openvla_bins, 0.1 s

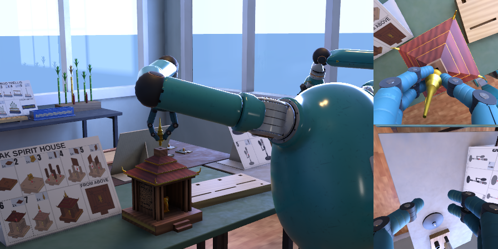R 509 -67 2032, -8 84 53, -62 -46 64, 35, tips 0 -26 146, 12 26 146, -12 25 146. L -87 36 1644, -10 96 28, 98 4 19, 9, tips 0 13 145, 12 -11 147, -12 -13 147. Camera 638, -1 -98 -18

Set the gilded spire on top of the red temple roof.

128 128 128 128 128 128 70 128 128 128 128 128 128 128 128 128 128 131 128 128 128 128 0 128 128 128 128 128 128 128 128 128
